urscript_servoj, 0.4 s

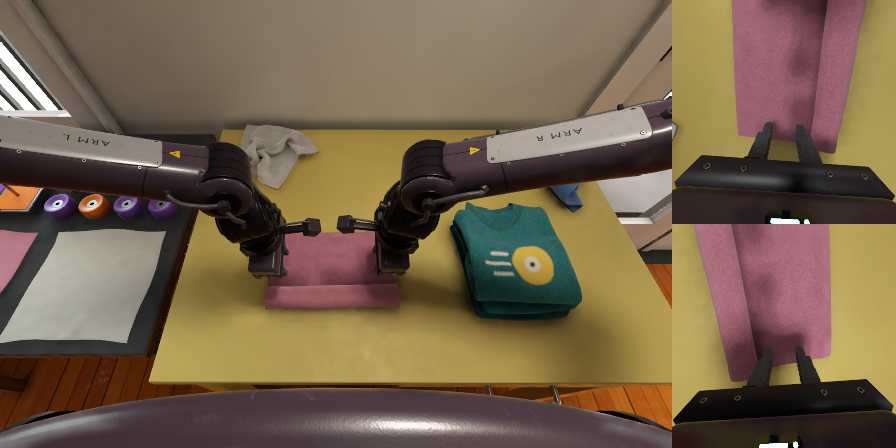R joints 99 30 -123 112 -54 -10 78, 430 -87 833, 15 10 -98, 99 0 15, 33. L joints 99 35 -123 115 -54 -11 75, 425 110 833, 15 -10 -98, -99 0 -15, 33. Torso joints 718. Base. Head 0 56. Camera 127 0 1417, 55 0 -83, 0 -100 0
servoj([1.7356, 0.5260, -2.1384, 1.9634, -0.9416, -0.1808, 1.3653]) # right
rq_move(180) # right
servoj([1.7362, 0.6109, -2.1461, 2.0069, -0.9423, -0.1980, 1.3113]) # left
rq_move(179) # left
set_torso([0.718])
set_base([0.000, 0.000, 0.0000])
set_head([-0.0004, 0.9786])

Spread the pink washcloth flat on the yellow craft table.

servoj([1.7036, 0.4205, -2.1173, 1.6313, -0.9719, 0.1041, 1.2128]) # right
servoj([1.7076, 0.5007, -2.1207, 1.6914, -0.9740, 0.0809, 1.1729]) # left
set_torso([0.717])
